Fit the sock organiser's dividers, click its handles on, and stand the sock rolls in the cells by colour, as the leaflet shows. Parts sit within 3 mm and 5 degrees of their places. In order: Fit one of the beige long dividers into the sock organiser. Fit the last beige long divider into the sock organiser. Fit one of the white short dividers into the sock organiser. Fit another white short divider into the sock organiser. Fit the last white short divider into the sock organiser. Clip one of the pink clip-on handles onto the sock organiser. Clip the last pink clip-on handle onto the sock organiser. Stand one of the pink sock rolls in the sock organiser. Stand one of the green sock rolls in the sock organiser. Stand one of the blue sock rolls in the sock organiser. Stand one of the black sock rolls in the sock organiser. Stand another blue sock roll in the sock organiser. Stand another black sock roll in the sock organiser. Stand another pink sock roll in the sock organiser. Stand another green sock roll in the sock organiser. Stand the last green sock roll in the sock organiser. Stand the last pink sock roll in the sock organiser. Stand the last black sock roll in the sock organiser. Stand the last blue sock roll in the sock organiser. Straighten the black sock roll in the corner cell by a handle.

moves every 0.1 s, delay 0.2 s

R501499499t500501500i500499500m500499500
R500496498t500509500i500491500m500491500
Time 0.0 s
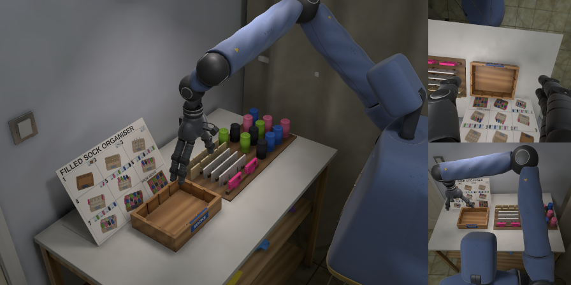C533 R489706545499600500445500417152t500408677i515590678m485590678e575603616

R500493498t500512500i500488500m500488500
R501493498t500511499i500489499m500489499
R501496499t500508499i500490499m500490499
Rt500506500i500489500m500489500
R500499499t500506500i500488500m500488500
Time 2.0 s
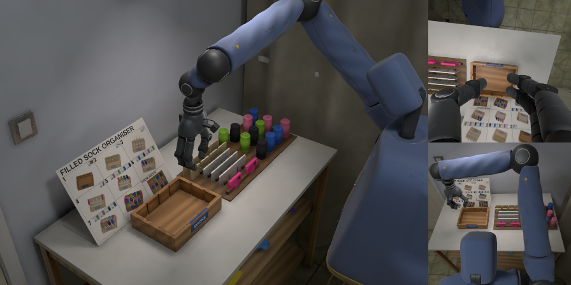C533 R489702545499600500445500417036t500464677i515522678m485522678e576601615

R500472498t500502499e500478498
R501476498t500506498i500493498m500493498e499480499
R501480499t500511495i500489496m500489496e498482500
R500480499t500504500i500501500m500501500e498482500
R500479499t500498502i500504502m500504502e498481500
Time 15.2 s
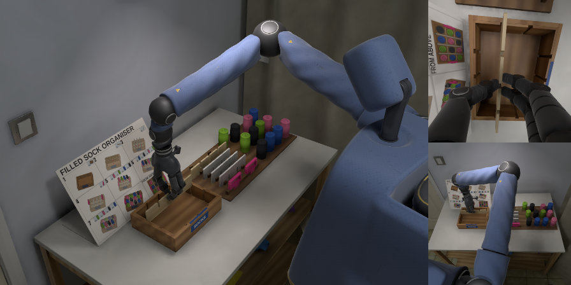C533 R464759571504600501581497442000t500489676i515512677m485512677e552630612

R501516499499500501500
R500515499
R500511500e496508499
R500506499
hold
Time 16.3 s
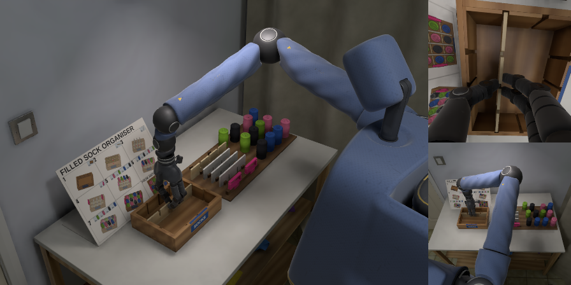C533 R464770571502600498581497442000t500489676i515512677m485512677e553637615

R500491499t500497500i500503500m500503500
R501484500t500496500i500504500m500504500
R503476506t500495500i500504500m500504500
R507473515t500495500
R514479529
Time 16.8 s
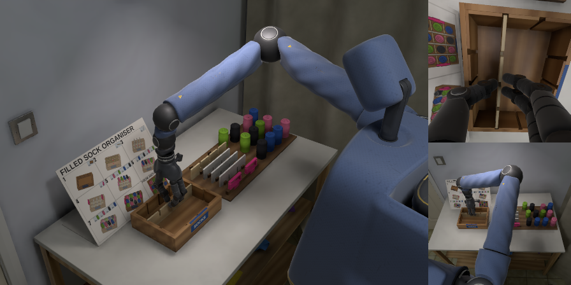C533 R464766571502600498581498442008t500485676i515515678m485515678e553635615

R520489542
R523496549e530494521
R524499550501500500500
R524499548
R523498548
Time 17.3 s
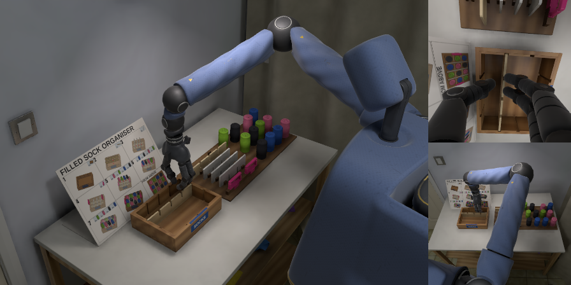C533 R472758589501600498581498442015t500480676i515518678m485518678e566629623

R523498549
R523499549501500500500e528500516
R524499549e528498514
R523498548501500501500e527499513
R523500549
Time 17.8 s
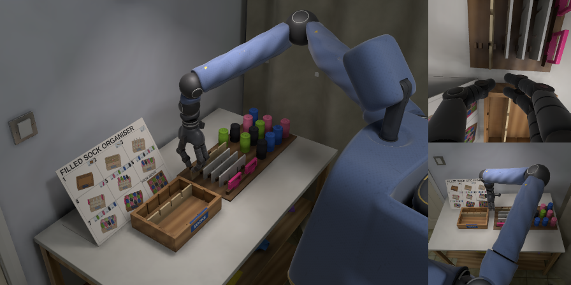C533 R485758615501600499581499442015t500480676i515518678m485518678e582628633

R522501548
R519505541501500500500
R515507531
R509508518
R504506507
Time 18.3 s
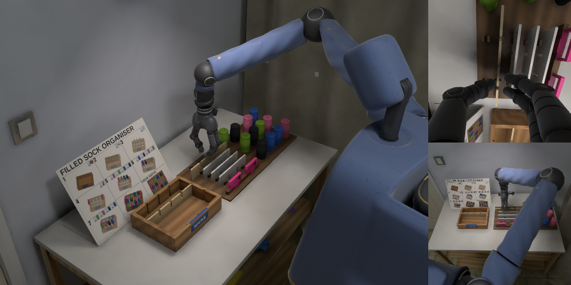C533 R496759640500600499581500442015t500480676i515518678m485518678e596628639

R501503501
hold
hold
hold
hold
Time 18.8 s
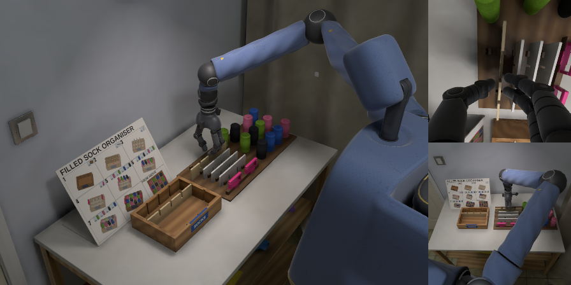C533 R499763646500600500581500442015t500480676i515518678m485518678e598630641

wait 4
R499498498
hold
hold
hold
R500504498
R500510498
R501514498e495509501
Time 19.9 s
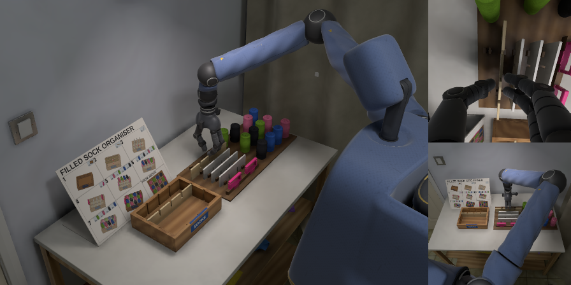C533 R498763646500600500581500442015t500480676i515518678m485518678e598630641

R500514499t500504500i500497500m500497500
R500511498i500496500m500496500
R501507498t500504500i500496500
R501502499t500504500i500496500m500496500
Rt500504500i500496500m500496500
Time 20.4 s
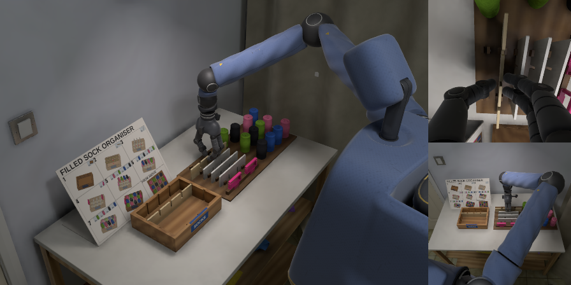C533 R498769645500600500581500442011t500483676i515516678m485516678e596634641

Rt500504500i500496500m500496500
Rt500499500i500499500m500499500
Rt500504498i500497499m500497499
R500497499t500510495i500493497m500493497
R500488499t500515493i500490495m500490495
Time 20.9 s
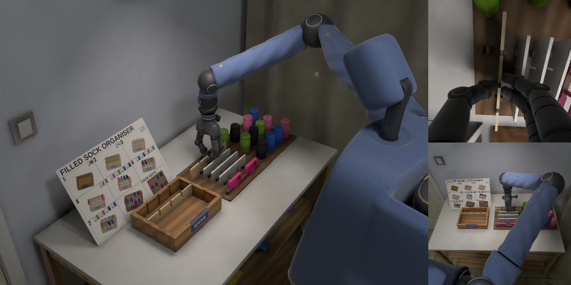C533 R499770645500600500581500442004t500486677i515512678m485512678e596634641

R499477497t500513494
R497464489i500490496
R495458479
R491462465501500499500m500490496e492478489
R488474453e483484487
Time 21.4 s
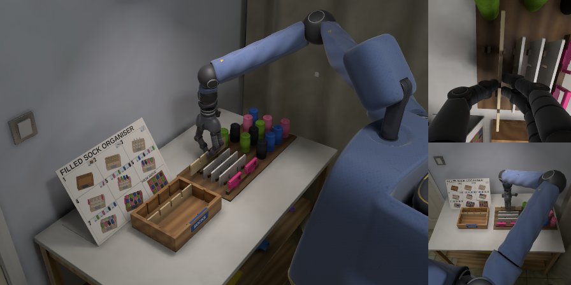C533 R498762644500600500581500442001t500488675i515511677m485511677e598630641

R485485445e477491487
R484492444500500499500
R485496444
R486498444501500499500
R486499443
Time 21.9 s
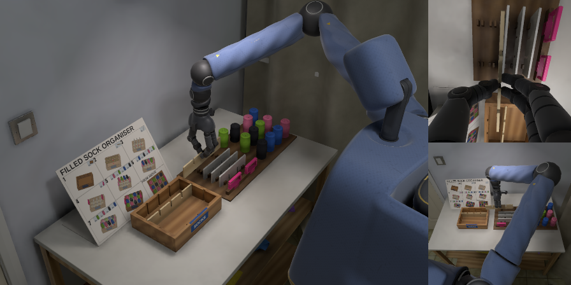C533 R492750621501600502581500442001t500488675i515511677m485511677e591621634

R485499442e469501483
R485499443e470500482
R485499443500500499500
R485499443
R485499444501500500500
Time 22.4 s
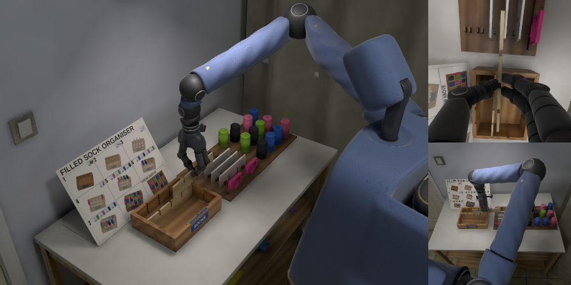C533 R484750592502600503581500442001t500488675i515511677m485511677e576620626

R488501452
R490502460
R494503474e485503489
R497503485499500500500e490503493
R499502494e496504498
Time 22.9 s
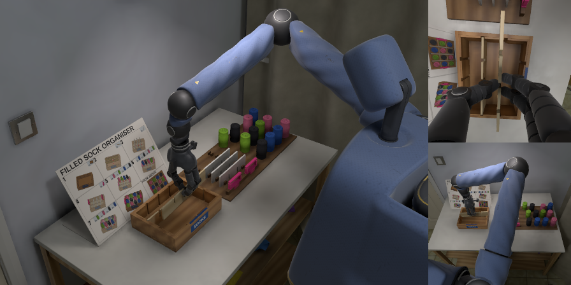C533 R477751566502600504581501441001t500488675i515511677m485511677e560622615

Re498505500
hold
hold
hold
hold
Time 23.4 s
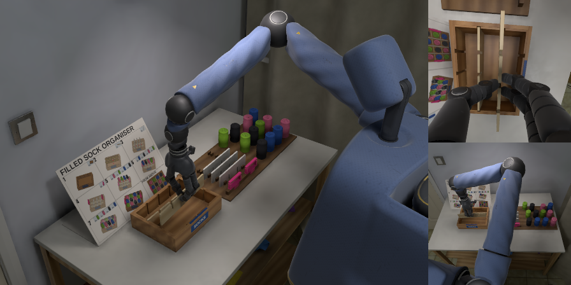C533 R476752562502600503581500441001t500488675i515511677m485511677e558622613

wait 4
R501499499
hold
R500499499
hold
hold
R500502497500502499500
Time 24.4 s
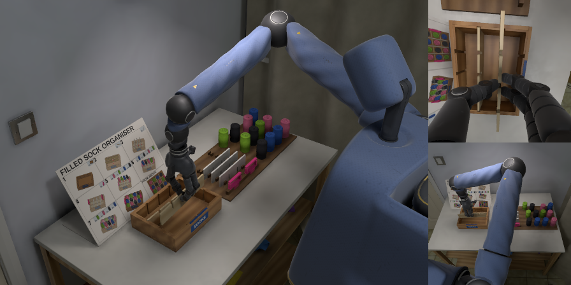C533 R477752562502600503581500441001t500488675i515511677m485511677e558622614

R501506496499503498500
R500509497
R500509499
R499506498
R499502496
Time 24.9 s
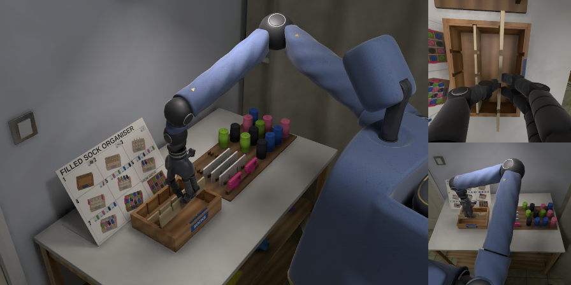C533 R477755562504600502580498439001t500488675i515511677m485511677e557625614

R499503496
R499506498
R500510500499500501500
R501513501498500502500
R502515502498500502500
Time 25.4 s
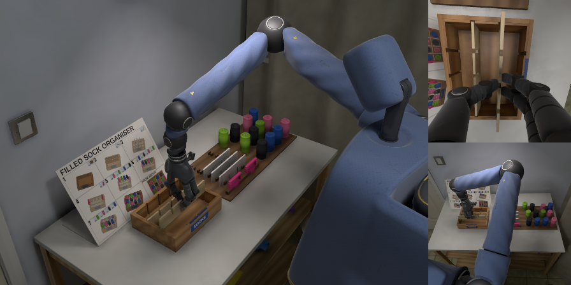C533 R476759561504600502580498439001t500488675i515511677m485512677e556627614

R502516501498500501500
R500516499
R500515499
R500511498
R500506499
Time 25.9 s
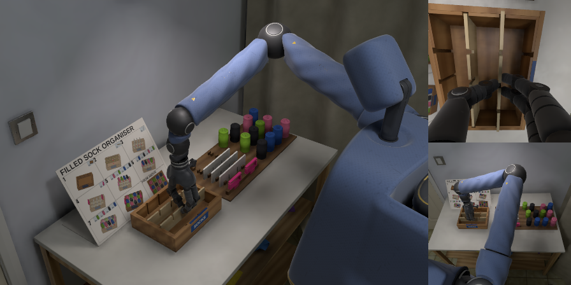C533 R477767562502600499580498439001t500488675i515511677m485512677e557634617

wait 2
Rt500508497i500493497m500492497
R500499499t500503499i500497499m500497499
Rt500499500i500501500m500501500
R500498499t500498500i500502500m500502500
R500492499t500497500i500503500m500503500
R500484500t500497500i500504500m500504500e504489500
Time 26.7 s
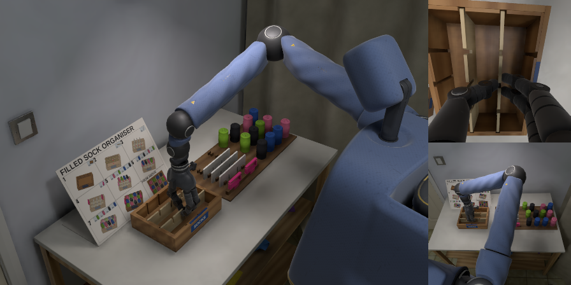C533 R477770562502600499580498439002t500487676i515512678m485512678e556636617

R503474507i500504500e510483503
R507470517t500497500i500503500e518480508
R513474532t500497500i500502500m500502500e528483516
R518483543500500500500i500502500e533488520
R520491550500499500500t500498501
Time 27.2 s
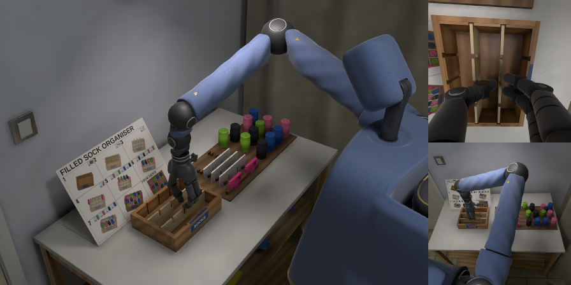C533 R478761566502600499580498439011t500483676i515517678m485517678e561629619

R520495552
R520498552
R521499551501500500500
R521499551e531498516
R521499551501499500500e530497514
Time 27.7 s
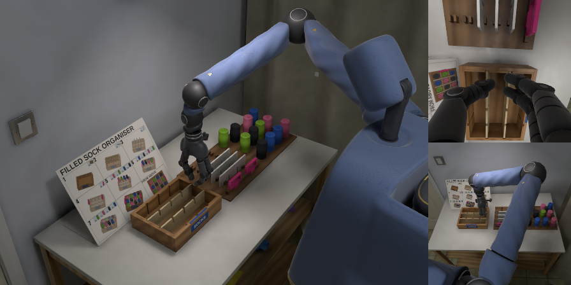C533 R489756594501600499580498440016t500480677i515518678m485518678e583625632

R520498551e530500514
R520499551501499501500e529502513
R520502551e527503512
R520505549
R517509542501500500500
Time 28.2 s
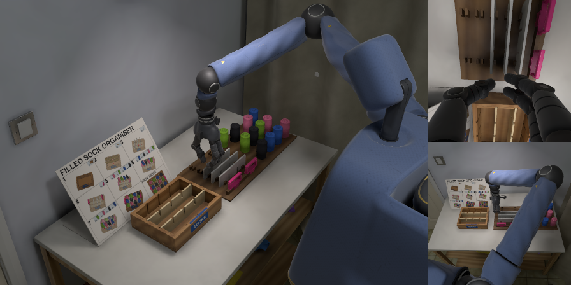C533 R499756619500600499581499441016t500480677i515518678m485518678e596624638

R513512532
R507512518
R503509507
hold
hold
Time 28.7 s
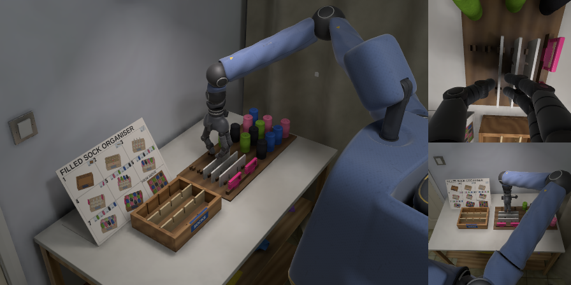C533 R507762639500600499581499442016t500480677i515518678m485518678e605628643

hold
R500499499
hold
hold
hold
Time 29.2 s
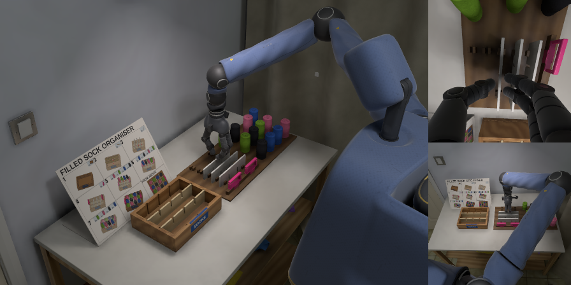C533 R507763640500600500581500442016t500480677i515518678m485518678e605629643

hold
hold
R500498498
R499498498
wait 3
R501504498
R501510498
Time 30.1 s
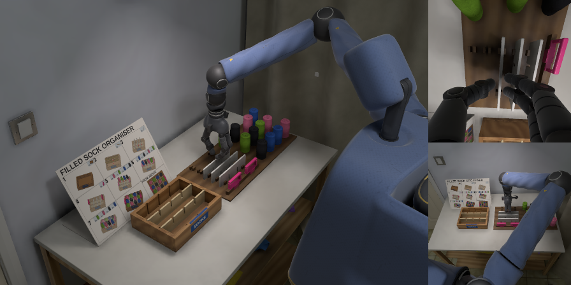C533 R507763639500600500581500442016t500480677i515518678m485518678e605629643

R501514499
R500514499t500505500i500497501m500497501
R500511499i500496501m500496501e494507500
R500506498t500505500i500495500m500495500e496504500
R500502498t500505500i500494500m500494500
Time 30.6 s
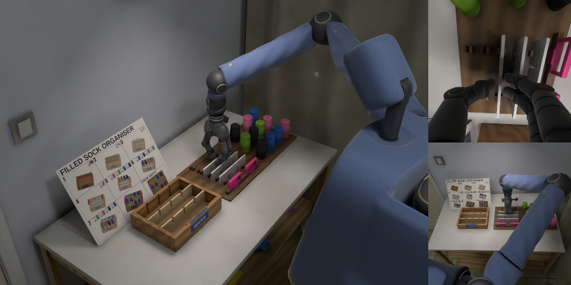C533 R507770640500600500581500442011t500483677i515517678m485516679e603632643

Rt500505500i500494500m500494500
Rt500503500i500495500m500494500
Rt500504498i500497498m500497498
Rt500509495i500494496m500494496
R500498499t500515493i500490495m500490495
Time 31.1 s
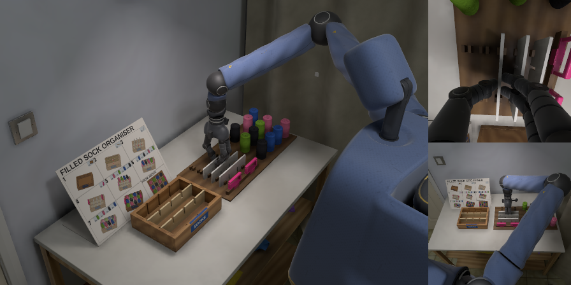C533 R507770639500600500581500442003t500486678i515512679m485511679e603633643

R500489499t500515493i500489495m500489495
R499478498500499500500t500514494
R496465492500497500500t500513494
R492459485501494500500
R488464477501488500500
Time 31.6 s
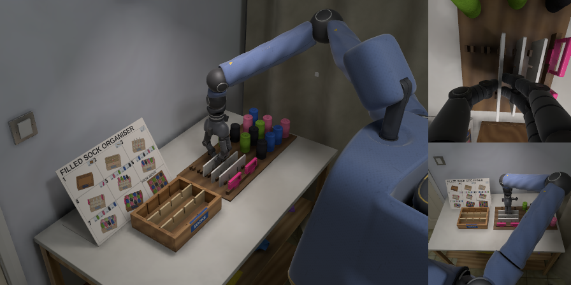C533 R506763638500600500582500443001t500488676i515512678m485511678e605628643

R485475471501483500500e483481487
R483485468500482499500e478485486
R483490467500482500500
R483494466500481500500
R483495467501481500500
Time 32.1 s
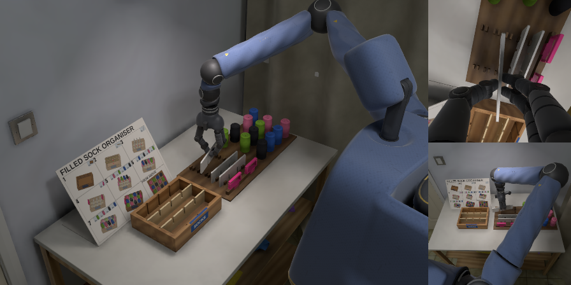C533 R500751626500600501593500465001t500488676i515512678m485511678e599619637

R483496466501482500500
R483498466500482500500
R483499466500482500500e476495486
R483499466500481500500
R482498466500481501500
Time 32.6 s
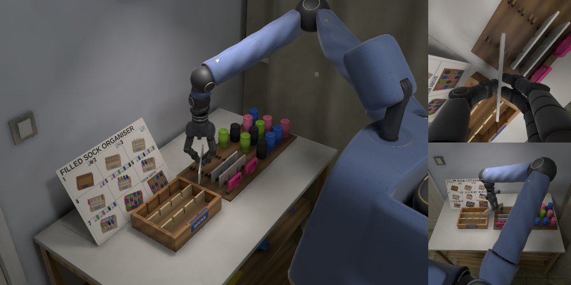C533 R491750609499600502600501498001t500488676i515512678m485511678e588616631

R483499466500482501500
R483499467501482500500
R483499466501482500500
R482498466500482501500e476497481
R483498466500481501500
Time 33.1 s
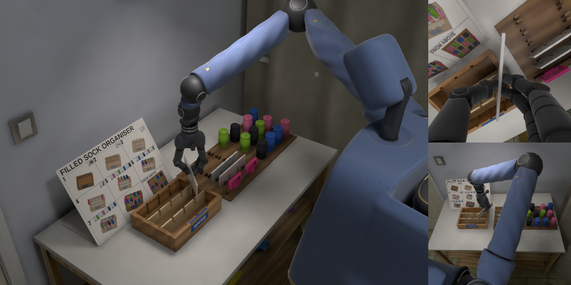C533 R481750590498600503594500534001t500488676i515512678m485511678e573612620

R483498466501481501500
R483499466501482500500
R482499467500482500500
R482499467500482500500
R483499466500482501500
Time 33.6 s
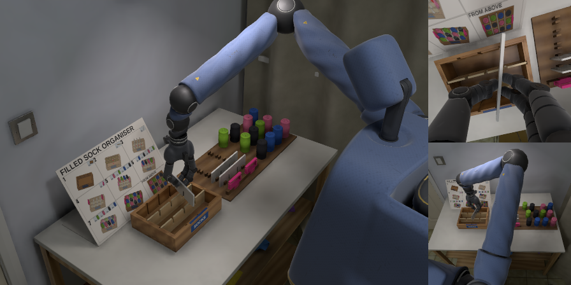C533 R472750575497600504579500561001t500488676i515512678m485511678e563610611

R483500466501484501500e477498476
R484501468501488501500e478499476
R486502472500493500500
R490503481499496500500
R495503490
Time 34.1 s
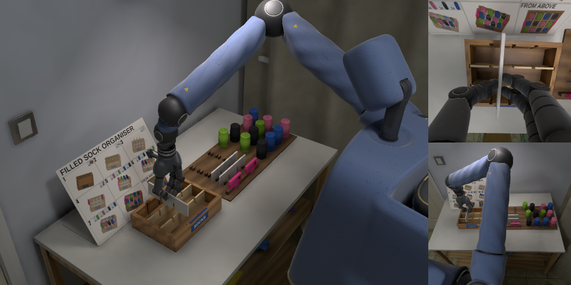C533 R463751558496600504560500580001t500488676i515512678m485511678e552608599

R499502495
hold
hold
R500499499
hold
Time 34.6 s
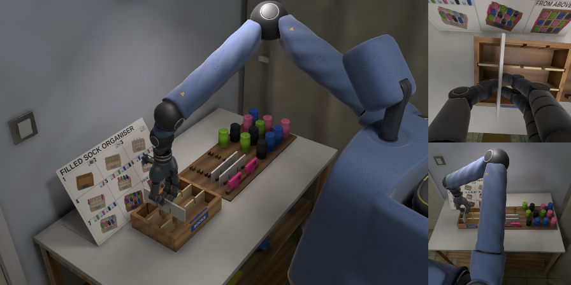C533 R461752554496600503558500581001t500488676i515512678m485511678e549610596

R500499499501500500500
hold
hold
R502501496502500500500
R503502494503501499500
R503503495
